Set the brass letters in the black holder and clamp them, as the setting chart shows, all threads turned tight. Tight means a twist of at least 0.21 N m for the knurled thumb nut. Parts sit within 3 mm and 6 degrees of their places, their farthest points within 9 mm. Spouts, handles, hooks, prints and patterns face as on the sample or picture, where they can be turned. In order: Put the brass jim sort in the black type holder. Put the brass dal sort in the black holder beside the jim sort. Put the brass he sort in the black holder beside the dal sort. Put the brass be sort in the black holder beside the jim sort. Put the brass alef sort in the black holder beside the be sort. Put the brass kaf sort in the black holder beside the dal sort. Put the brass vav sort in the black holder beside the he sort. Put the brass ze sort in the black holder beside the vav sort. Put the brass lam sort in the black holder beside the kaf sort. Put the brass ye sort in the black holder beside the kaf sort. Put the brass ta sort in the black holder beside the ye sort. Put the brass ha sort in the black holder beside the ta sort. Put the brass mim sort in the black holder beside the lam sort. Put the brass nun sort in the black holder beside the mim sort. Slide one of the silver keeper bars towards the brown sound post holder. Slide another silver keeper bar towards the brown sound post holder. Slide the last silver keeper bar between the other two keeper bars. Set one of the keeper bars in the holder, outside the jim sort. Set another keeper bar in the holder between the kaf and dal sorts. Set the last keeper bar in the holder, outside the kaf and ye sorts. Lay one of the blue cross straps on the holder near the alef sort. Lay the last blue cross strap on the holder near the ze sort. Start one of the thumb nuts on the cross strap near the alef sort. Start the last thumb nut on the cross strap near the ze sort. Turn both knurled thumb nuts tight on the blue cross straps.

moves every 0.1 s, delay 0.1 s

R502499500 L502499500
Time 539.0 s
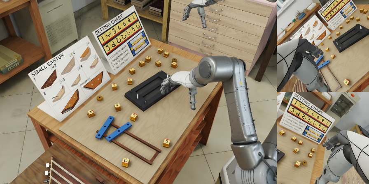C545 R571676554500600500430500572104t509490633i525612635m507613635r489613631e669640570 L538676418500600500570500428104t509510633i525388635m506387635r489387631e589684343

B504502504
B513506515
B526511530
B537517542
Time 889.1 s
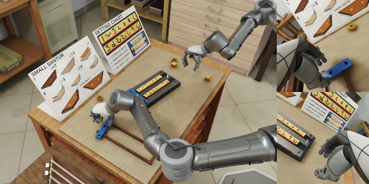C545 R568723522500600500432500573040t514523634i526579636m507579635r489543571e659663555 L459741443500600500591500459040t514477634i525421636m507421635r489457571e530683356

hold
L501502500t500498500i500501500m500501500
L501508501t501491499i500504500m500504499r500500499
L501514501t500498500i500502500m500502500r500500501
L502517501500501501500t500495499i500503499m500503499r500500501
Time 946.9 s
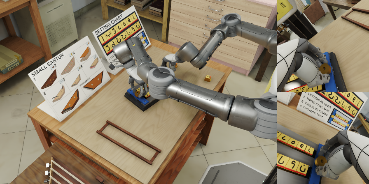C545 R541740529499600500450500586027t515528634i526571635m506571635r489547560e624686562 L498740490498600497424501564027t515470634i527427635m507428635r488453560e523674438

R501499499500486499500t500500499i500501500m500501500 L502499497499487500500i499500500m500499500e502501502
R501499500500472500500t500498499i500504500m500504500 L501499497500474500500t499504500i500497500m500496500
R502499500500459500500t500497499m500504500 L501498498500461500500m500497500e489500482
R502500499500450500500i500502500 L501498498500452500500
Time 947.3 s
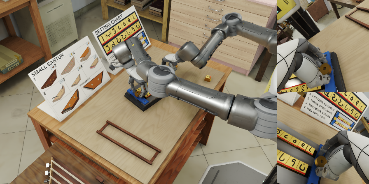C545 R541740529500600500422500563032t515526634i525575635m506574635r489547560e632683567 L498740490499600495406501534033t515474634i526425635m507425635r488453560e520673433

R501499499499446500500t500498500r500499503e536483516 L500499497500449500500r500502505
R501499499499445500500t500500501r500498506 L500499496501449500500i499500500m500499500r501503507
R501498499499446500500m501500500r500497507e515468507 L500498497501450499500r501503507
R501499499499449501500r500498507 L501498497501452499500r500501506
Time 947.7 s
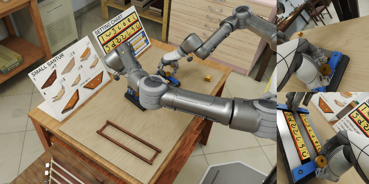C545 R541741529502600501400502497035t514525634i526575635m506576635r489545565e643673572 L498741490501600495405500470035t514475634i526424635m507424635r489456566e510671410

R501498501499455501500i500501500 L501499497501457499500r500500504
R500497502499461501500r500500503 L501499498502462500500e493488462
R499497501499462500500 L501499498501463500500
R500498499499459500500e479524493 L501499498501461500500r500500501
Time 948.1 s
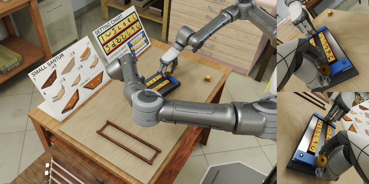C545 R541741530500600501422501437034t514525634i526576635m507576635r489543571e638664570 L498740489504600497440500420035t514475634i526424635m507424635r489456571e507665392

R501499497499456500500 L501500499501459501500e502465482
R502499497498461500500 L501498499501464501500
R502498498499469499500 L502497499501472500500
R501499499500474499500 L503499498501477500500e504479503
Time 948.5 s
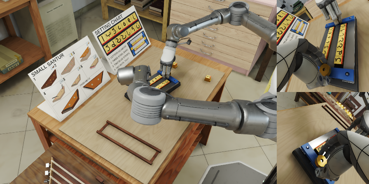C545 R541741529499600500469500405034t514525634i526576635m507576635r489544571e629673567 L498740489504600500491500400035t514475634i526424635m507424635r489456571e509649388

R500499499500475499500 L504500499501478500500e499505492
R501499498500470499500 L504501499500473500500e494536480
R500499498500458500500 L502501498500461500500e493550481
R500499498500454500500t501504500i500498500m500497500 L500499498501456501500t501497500i500503500m500503500
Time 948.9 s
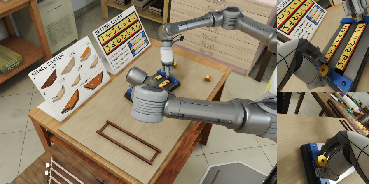C545 R541741529500600500513500401034t514525634i526576635m507576635r489544571e617676560 L499741489505600501530499405035t514475634i526424635m507424635r489456571e507658381

R501499499501460499500t501505500i500496500m500495500 L500497500502462501500t501495500i500505500m500505500
R502499500501472499500t501505500i500496500 L501498501501474501500i500505500
R502498500500487500500t500502500i500496500m500495500 L502499501500487501500t501496500i500505500m500505500
R502499499t500499500i500496500m500500499 L502499500t500501500i500505500m499500500
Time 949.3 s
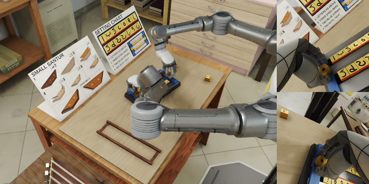C545 R540740529500600500559500420027t515529635i526573635m507572635r489544571e607677552 L498740489503600504571501430028t515472634i526429635m507428635r489456571e507666383

Rt500501500i500501500m500499500 Li500505500m500499500
Rt501511497i499497499m500495498r500500499 Lt501491498i499504499m500505498r500500499
Rt502519495i499494498m500491497r500500497 Lt502482496i499507497m500509497r500500497
Rt502517495i499493498m500492497 Lt501483496i499507497
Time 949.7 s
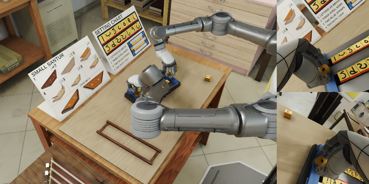C545 R540740529500600500560500420025t515530634i525571635m507571635r489544570e607677552 L498740489502600504572501430025t515471634i526431636m507429635r489456570e507666383

Rt501518495i499492498m499491497r500500497 Lt501482495i499509497m499509497r500500497
R502499499500501500500t501518495r500500497 L501499500500501500500t501482495r500500497
R502499500500511500500t501518495r500500497e503498503 L501499500500511500500t501483495r500500497e501494498
R502499500500524500500t501518495m500492497r500500497 L501499499500523500500t501483495m500508497r500500497
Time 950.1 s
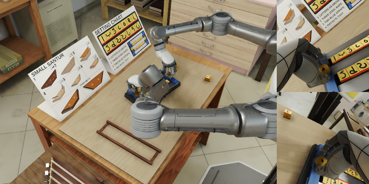C545 R540740529500600500550500413024t515530634i525571635m506570635r489544565e608676553 L498740489503600504563501423023t515470634i526431635m506429635r489456566e507665382

R502499500501537500500t502521494i499492498m500491497r500501497 L501500499499535500500t501481494m500509497r500499497
R502499500500545500500t502524492i499490497m500489496r500501497e535499525 L502500500499543500500t501478493i498511497m500511496r500499497e503466508
R502499500499541501500t502526491i499489497r500501497 L502500500500539499500t502476492i497513496m500512495r500499497
R502499500499533501500t502525491 L500499500501529500500t502476492
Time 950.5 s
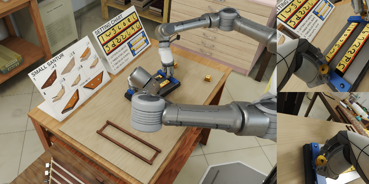C545 R541741529501600501500501400023t515531634i526570635m506570635r489545562e622675563 L498741489505600501518500402023t515470634i526431635m506429635r489455562e508652384

R502499500499527501500t502525492r500501498 L499499500501524501500t502476492i498512496r500499498e502490516
R502499499500525501500t502525492m500488495r499502499 L500499500500523501500t502475492m500511496e496521505
R501499499500530500500t502524492 L500499500499528500500t501475492r500498499e493545501
R501500500500539500500t502524492e525482512 L500499499499537500500t501475491
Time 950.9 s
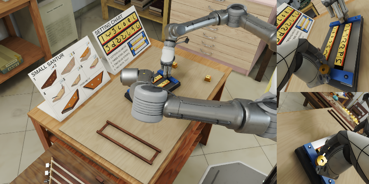C545 R541740529501600500459501409023t515531634i526570635m507570635r489547560e632672568 L498741489504600500480500402023t515470634i526432635m507430635r489454561e508656386

R501500500501544501500t502525492e522473509 L501499500500542499500t501475491
R502500500500542501500t502525492 L501499500500540499500t501475492
R502500499499538501500t502524492e517500506 L501499500500537499500t501475492
R502500498500539501500t502524492 L501499501499538500500t501475492
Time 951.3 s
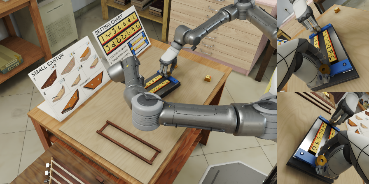C545 R541741529501600500410501456023t515531634i526570635m507570635r488547560e641665571 L498741489504600498425502434023t515470634i526431635m507430635r489453560e508670396

R502500498500546501500t502524492e513553503 L501499501499544500500t501475492e505511532
R501500499500552501500t502524492 L501499500499549500500t501475492
R500499500500555501500t501523492 L501499502498553500500t501477493i498511497e526506575
R500499499501555501500t501523492i497488496 L502499501499552501500t501477493
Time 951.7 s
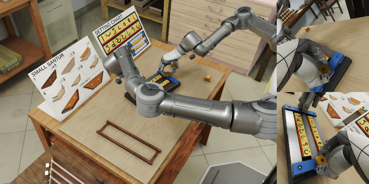C545 R541741529501600499402501521023t515532634i527571635m507571635r488547560e642683571 L498740489502600497400502491023t515469634i526431635m507429635r489453560e513673419

R500500499501554501500t501524492 L502500500499551501500t501476492i497513496
R500499499501546500500t501524492 L503499500498544501500t501476492m499512495
R500499500501525500500t501524492 L503499500498524501500t501476492
R500499500502508500500t501524492 Lt501476492i498513496e507508512
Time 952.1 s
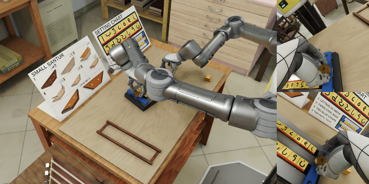C545 R541741529500600499432501573023t515531634i525570635m507570635r488547560e630690565 L498741489500600496412501548023t515469634i526431635m506430635r489453560e521675434

R500499500501504500500t501518495i499492498m500492497e492499497 L503499500499504501500t500483495i499509497m500508497
R500499500500514499500t500505499i500498500m500498500 L503499500499513501500t500495499i500503499m500502499
R501499500500522500500t500500499i500501500m500501500 L503499500499520501500t500501500i500499500m501500500e510495516
R501499500501515500500t500500499 L502499500499515500500m500499500
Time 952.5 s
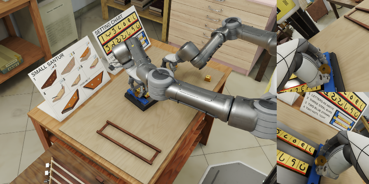C545 R541741529500600499447500585026t515529634i526571635m507571635r488547560e626692562 L498741489499600496422501562025t515471634i527430635m506429635r489453560e523675437

R501499500501503500500i500501500m500501500 L502499499500503501500t500501500i499499500
R501499500500487500500t500501500i500501500m500501500 L502499498500488501500i499500500m500499500e500499502
R501499499500473500500t500498500i500504500m500504500 L502499498500475500500t499503500i499498500m500497500
R501499500500460500500 L501499498500462500500t499504500i499497500
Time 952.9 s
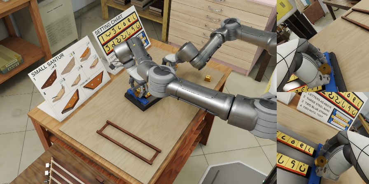C545 R541741529500600500435500576030t515527634i526573635m507573635r488547560e629690564 L498741490499600496414501550029t515472634i526427636m507427635r489453560e522673436

R501499500500450500500t500498500i500502500e537483519 L501499498500453500500t500503500e482499469
R501499499500446500500r500498503 L500499497500449500500t500501500i500498500m500499500r500502503
R502498498499446501500r500499505 L500498497500449500500r500501505
R502499499499446501500r501499506 L500499497501450499500r500501506
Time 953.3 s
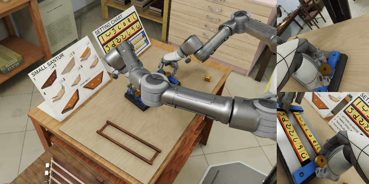C545 R541741529501600501400501509034t514526634i526575635m507575635r488545563e643682571 L498741490501600494402500480034t514475634i525424636m506425635r489454563e513672417

R501498500499448500500r501499506e501457504 L500498497502452500500r500501506
R500497500498453501500i500501500r500499505 L501499497501456500500r500501505e489491451
R499497501499458501500r500499504 L501499497501460499500r500502504
R499497501499459501500e481505494 L501499498502461500500e496482465
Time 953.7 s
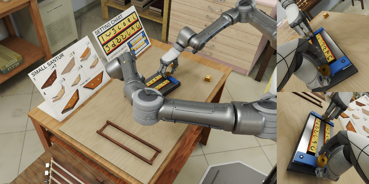C545 R541741529501600501418501442034t514526634i526576635m507575635r489544570e641667571 L498741489504600496435500424034t514475634i526424636m506425635r489456570e508667396

R500498499499457500500 L500499499501459501500
R501498498499456500500 L500499499501459501500m500499500e502464483
R501498498499462500500 L502499499501465500500
R501498498499470500500 L502498499501472500500
